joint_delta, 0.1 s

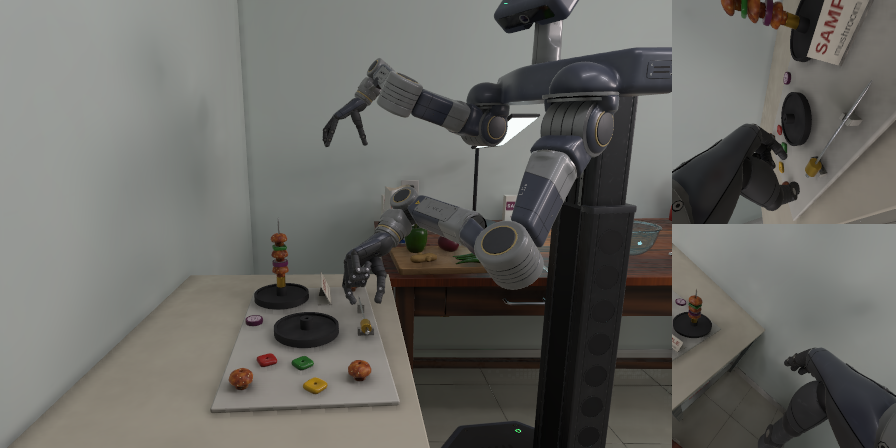R joints -18 108 68 100 -74 -103 -79, 452 -379 382, 0 0 -100, 100 0 0, 96, tips 15 -12 123, 21 106 124, 4 106 125, -13 107 122, -28 104 102. L joints 28 46 -90 97 -6 -104 40, 486 166 86, 4 65 -76, -100 6 1, 22, tips 15 -21 125, 15 -72 125, 6 -43 74, -10 -40 66, -22 -39 59. Torso joints 603. Base. Camera 633 1039 441, -10 -97 -22, -99 11 -2

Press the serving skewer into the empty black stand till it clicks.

R500501499501499499499500t500500500 L502499499500500502500500t500500500i500501500m500500499r499500501l500500500 B500500500
